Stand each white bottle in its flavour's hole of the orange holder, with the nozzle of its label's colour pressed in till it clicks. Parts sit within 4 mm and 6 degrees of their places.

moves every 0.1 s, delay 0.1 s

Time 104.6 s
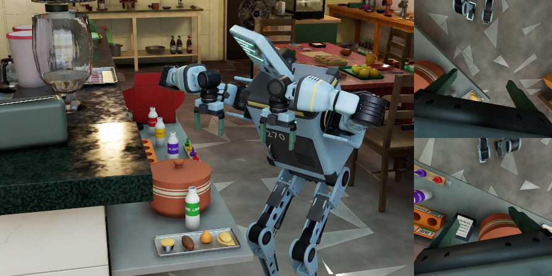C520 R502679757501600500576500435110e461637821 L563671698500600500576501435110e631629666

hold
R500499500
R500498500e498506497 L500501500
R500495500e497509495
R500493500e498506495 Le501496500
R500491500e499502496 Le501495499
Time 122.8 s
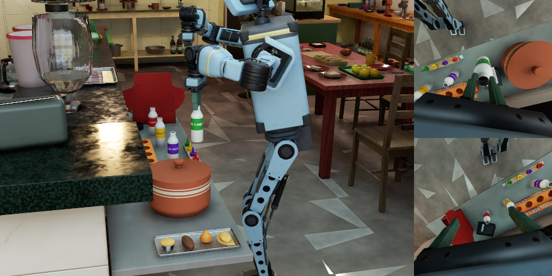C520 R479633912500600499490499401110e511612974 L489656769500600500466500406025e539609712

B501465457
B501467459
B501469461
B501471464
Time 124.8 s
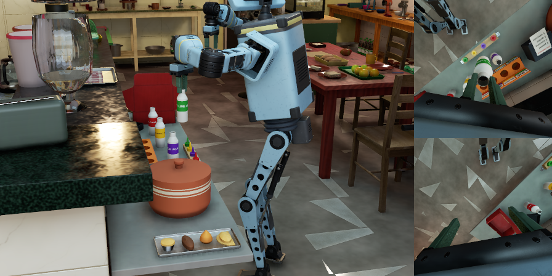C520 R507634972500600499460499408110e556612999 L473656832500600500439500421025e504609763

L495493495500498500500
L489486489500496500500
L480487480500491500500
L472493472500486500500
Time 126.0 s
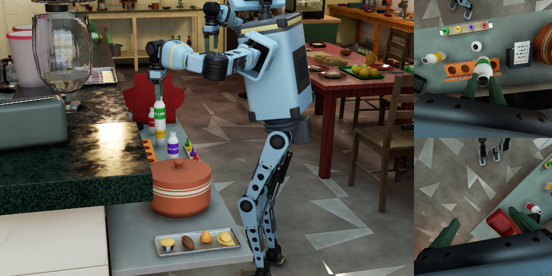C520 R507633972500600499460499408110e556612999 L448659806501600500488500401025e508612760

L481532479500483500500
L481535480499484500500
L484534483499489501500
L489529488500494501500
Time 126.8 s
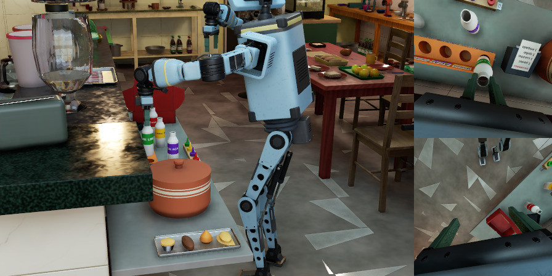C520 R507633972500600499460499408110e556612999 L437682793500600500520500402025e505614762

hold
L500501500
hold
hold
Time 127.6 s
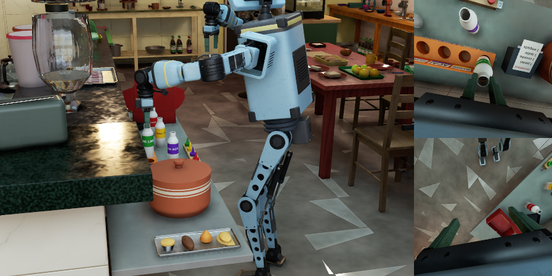C520 R507633972500600499460499408110e556612999 L437684793500600500520500402025e505614762

L500507497
L501510497
L501511498
L500511499
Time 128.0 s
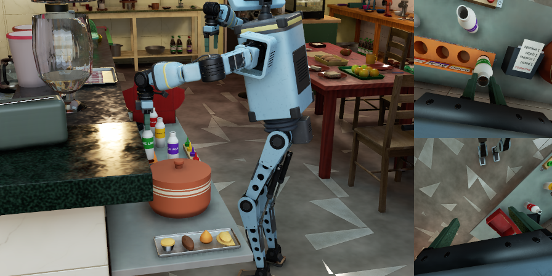C520 R507633972500600499460499408110e556612999 L437686792500600500520500402025e505614762

L500510500
L500506501
hold
hold
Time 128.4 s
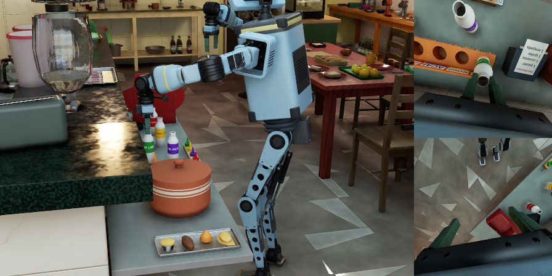C520 R507633972500600499460499408110e556612999 L437690792500600500520500402025e504615763

hold
L500510500
L500519500
L500520500
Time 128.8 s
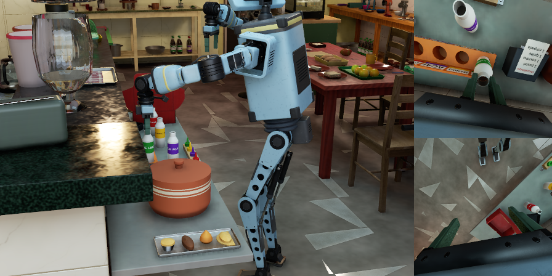C520 R507633972500600499460499408110e556612999 L437692792500600500520500402025e504615763

L500516500
L500509500
L500503500500500500522
L500500500
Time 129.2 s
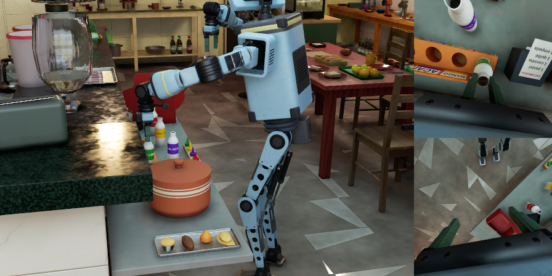C520 R507633972500600499460499408110e556612999 L437699792500600500520500402025e502616764

hold
hold
hold
hold
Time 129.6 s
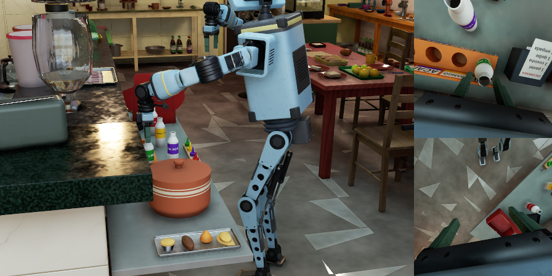C520 R507633972500600499460499408110e556612999 L437699792500600500520500402047e502616764

L501490501
L503479503
L511470511
L521467519
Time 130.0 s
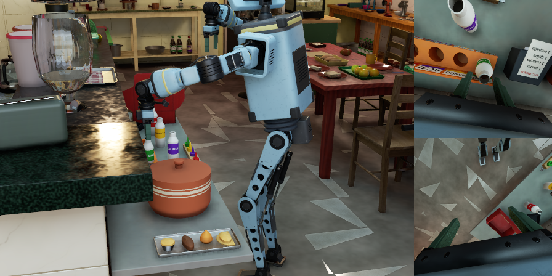C520 R507633972500600499460499408110e556612999 L437694792500600500520500402047e504615763

L528468527
L532474531
L536487534
L537500534
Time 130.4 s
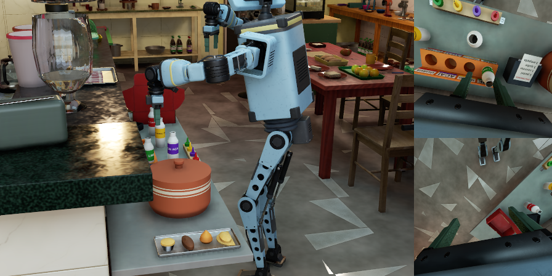C520 R507633972500600499460499408110e556612999 L448681803499600500520500402047e510615759

L531511529
L522517522
L512517513
L504512505
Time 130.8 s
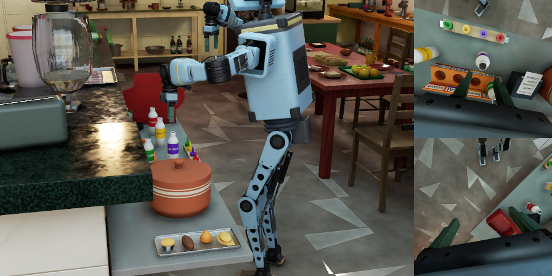C520 R507634972500600499460499408110e556612999 L462684816500600500520500402047e510615759

L501509501
L500507500
L500504500
hold
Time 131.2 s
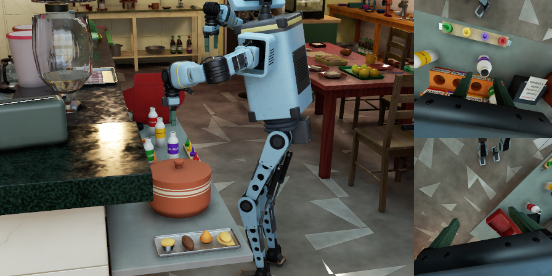C520 R507633972500600499460499408110e556612999 L463689817500600500520500402047e509615760

hold
hold
hold
L500508498
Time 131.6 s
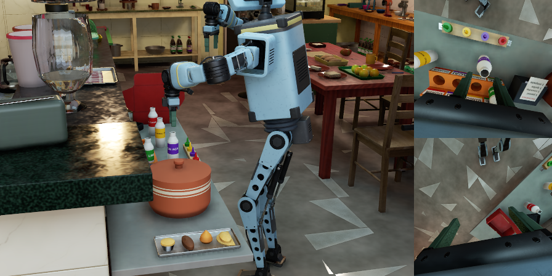C520 R507633972500600499460499408110e556612999 L463689817500600500520500402047e509615760

L499516497
L499520497
L499520498
L500517499
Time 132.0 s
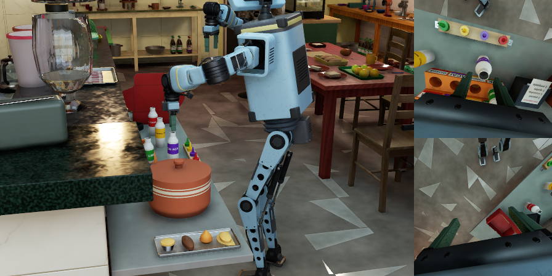C520 R507633972500600499460499408110e556612999 L462695816500600500520500402047e508616760

L500513500
L500508500
hold
hold
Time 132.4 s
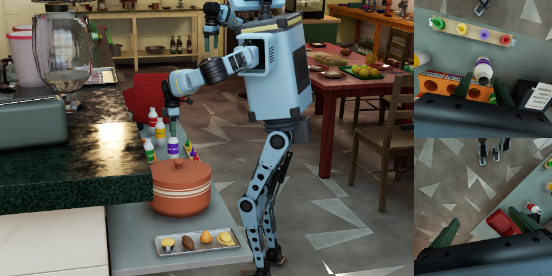C520 R507633972500600499460499408110e556612999 L462700816500600500520500402047e507617761

L500499500500500500474
hold
hold
hold
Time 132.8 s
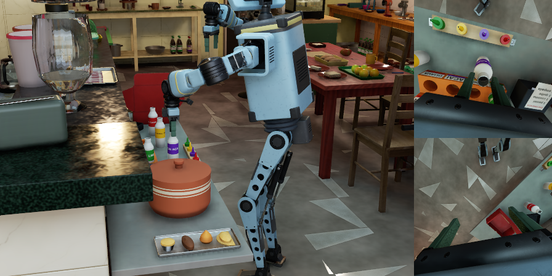C520 R507633972500600499460499408110e556612999 L462700816500600500520500402030e507617761

hold
hold
hold
hold
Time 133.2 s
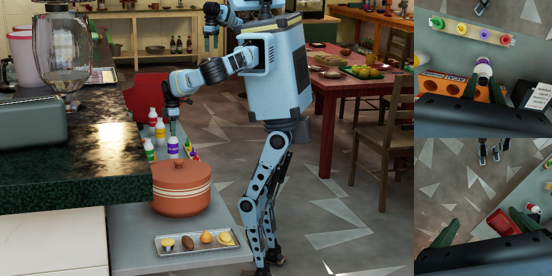C520 R507633972500600499460499408110e556612999 L462700816500600500520500402025e507617761

L498491501
L495480502
L488471506
L480465510
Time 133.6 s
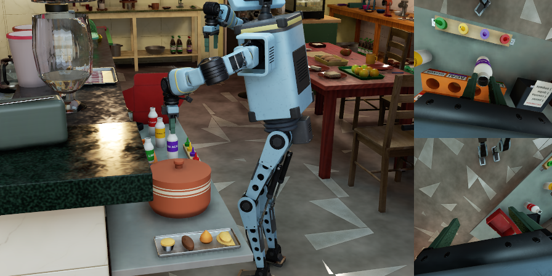C520 R507633972500600499460499408110e556612999 L461696816500600500520500402025e507616761

L474463513
L469465515
L465470518
L461477519
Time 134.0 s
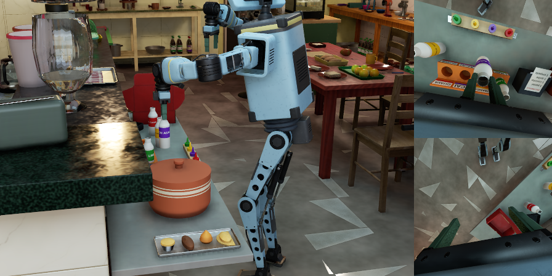C520 R507633972500600499460499408110e556612999 L451681821500600500520500402025e501614765

L459489519e469493527
L460502519
L468511515500499501500
L480516510
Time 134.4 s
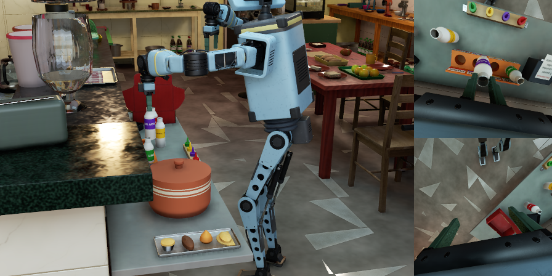C520 R507633972500600499460499408110e556612999 L433676829501600500520500402025e487612777

L490514504
L497510501
L500507500
L500506500
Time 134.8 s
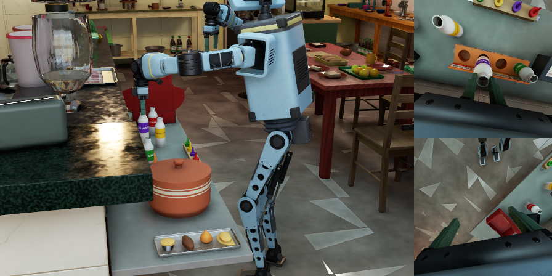C520 R507633972500600499460499408110e556612999 L428681832500600500521500402025e483614781

L500504500
hold
hold
hold
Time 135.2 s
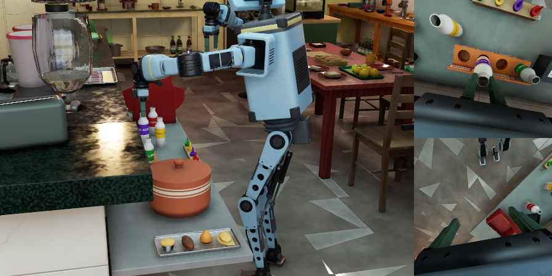C520 R507633972500600499460499408110e556612999 L428683832500600500521500402025e483614782

hold
hold
L500500500
hold
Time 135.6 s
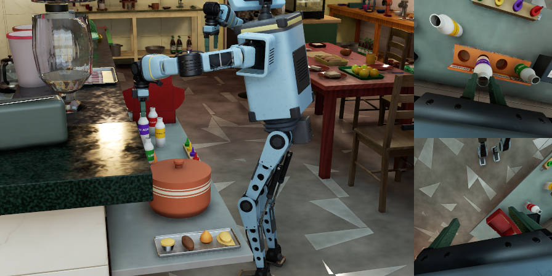C520 R507633972500600499460499408110e556612999 L428683832500600500521500402025e483614782

hold
L501505500
L501510499
L501513499
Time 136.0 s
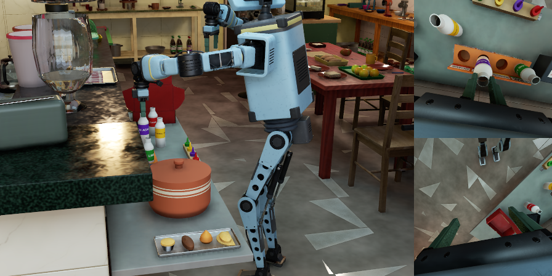C520 R507633972500600499460499408110e556612999 L428684832500600500521500402025e483614782

L500513500
L500513500
L500511500
L500507500
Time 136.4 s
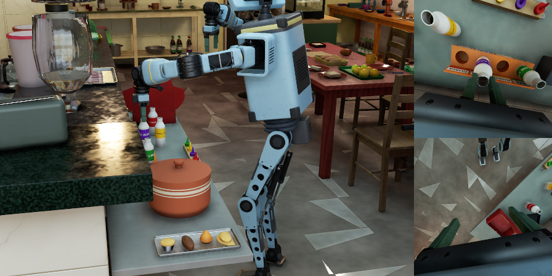C520 R507633972500600499460499408110e556612999 L428689832500600500521500402025e483616782

hold
hold
hold
L500509500
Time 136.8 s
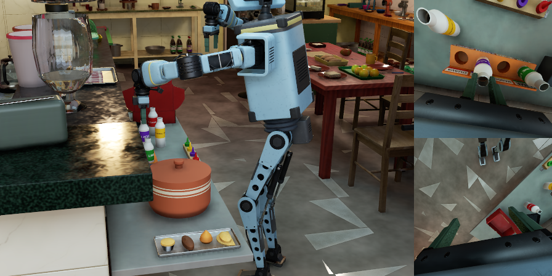C520 R507633972500600499460499408110e556612999 L428691832500600500521500402025e483617782

L500519500
L500521500
L500516500
L500509500
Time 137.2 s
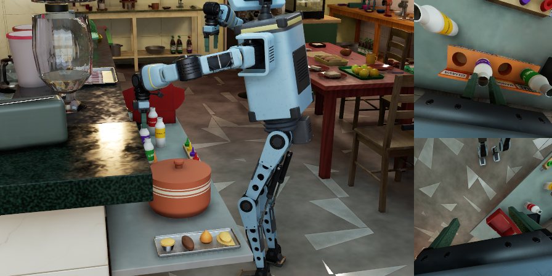C520 R507634972500600499460499408110e556612999 L428697832500600500521500402025e482619783

L500503500500500500522
hold
hold
L500500500
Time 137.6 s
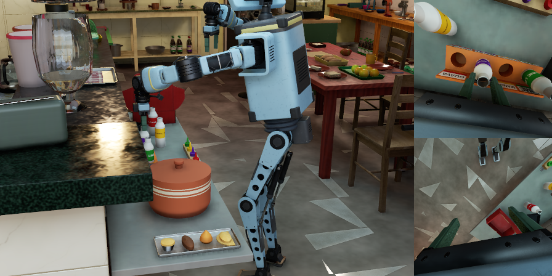C520 R507634972500600499460499408110e556612999 L428700832500600500521500402041e482620784

hold
hold
hold
hold
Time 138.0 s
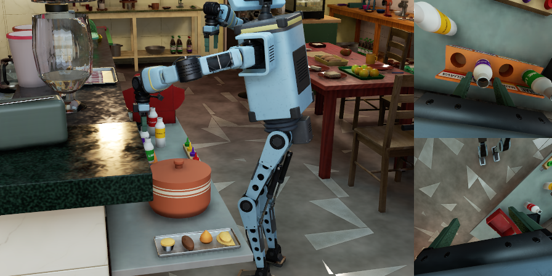C520 R507633972500600499460499408110e556612999 L428700832500600500521500402048e482620784

L500491502
L500481506
L501477519e494490507
L502479534e488490516
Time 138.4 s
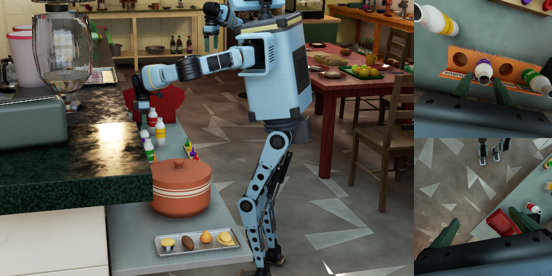C520 R507633972500600499460499408110e556612999 L428696833500600500521500402048e482619783

L502482546
L503485550
L503487551
L503490551
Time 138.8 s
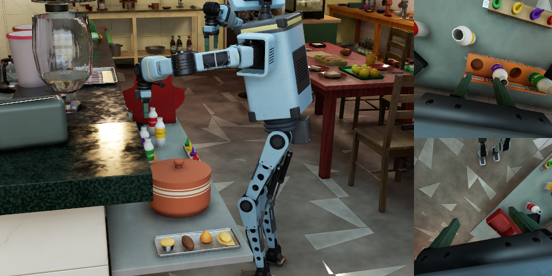C520 R507634972500600499460499408110e556612999 L429688851500600500521500402048e475616793

L503493551
L503495552
L503497552e488498542
L503498553e490498545
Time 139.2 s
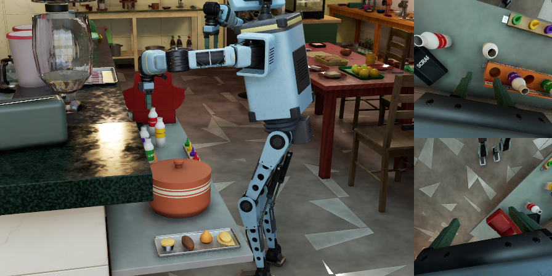C520 R507633972500600499460499408110e556612999 L430684873500600499521499402048e469615809

L502499553e492500546
L503501552e495503547
L503502551e498504547
L502501551
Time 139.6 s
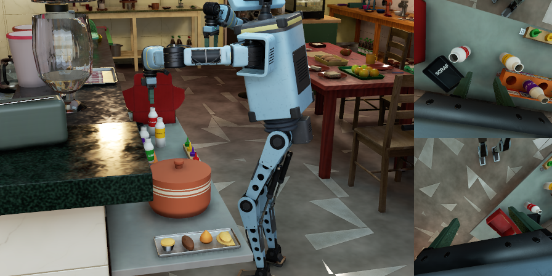C520 R507634972500600499460499408110e556612999 L431684896500600499521499402048e465616829

L503506542
L502506532
L500508517
L500509506
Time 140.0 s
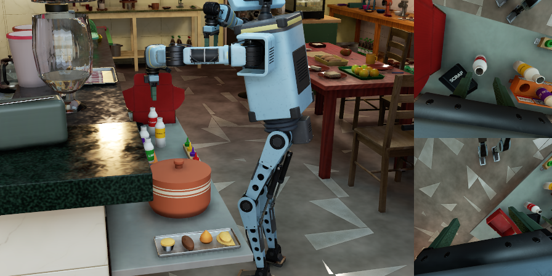C520 R507634972500600499460499408110e556612999 L432686914500600499521499402048e466618848

L500508501
L500506500
L500504500
hold
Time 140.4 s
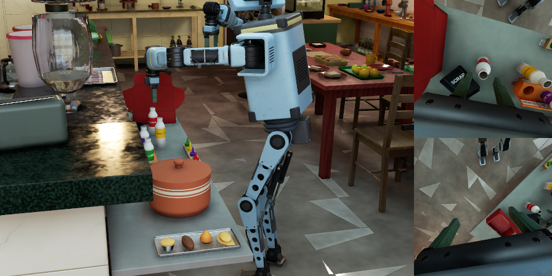C520 R507633971500600499460499408110e556612999 L432689916500600500521500402048e467620850

hold
hold
hold
L497507498
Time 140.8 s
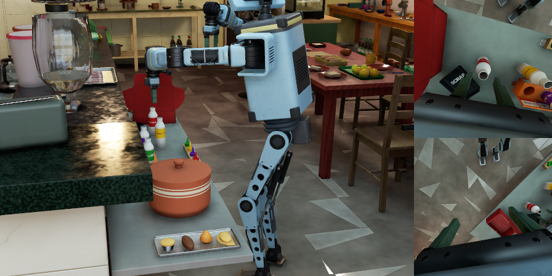C520 R507633972500600499460499408110e556612999 L432689916500600500521500402048e467620850

L494515497
L495520498
L496520499
L498518499
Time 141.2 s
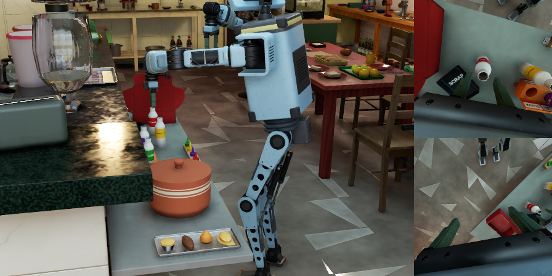C520 R507634972500600499460499408110e556612999 L430695915500600500521500402048e467623851

L499514500
L500507500
hold
hold
